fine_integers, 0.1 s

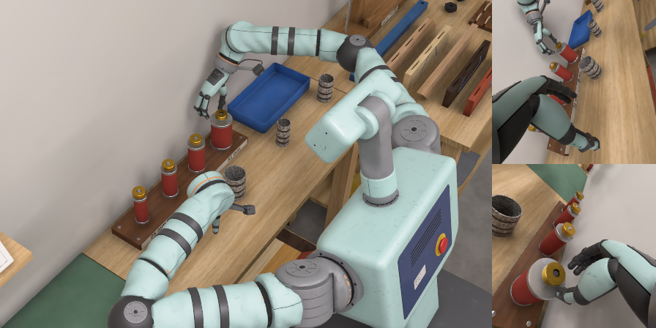R 644 -195 131, -1 1 -100, 25 97 0, 33, tips 13 16 104, 18 62 105, 3 62 105. L 420 101 162, 0 0 -100, -65 76 0, 69, tips 12 2 104, 18 -80 106, 3 -80 106. Base. Camera -168 884 1350, 38 -58 -72, -82 -57 3
64412,-19479,13074,-3966,-31053,-79,3290,1299,1633,10445,1773,6201,10502,335,6165,10466,42030,10111,16181,-10837,29467,8,6925,1236,200,10433,1783,-7971,10566,320,-8000,10550,0,0,0

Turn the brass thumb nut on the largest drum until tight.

62097,-18610,13114,-4017,-31101,-51,3277,1322,1652,10446,1777,6220,10511,358,6220,10463,41936,10204,16217,-10834,29458,-8,6927,1242,191,10436,1778,-7989,10563,326,-7977,10549,-1,-9,-2
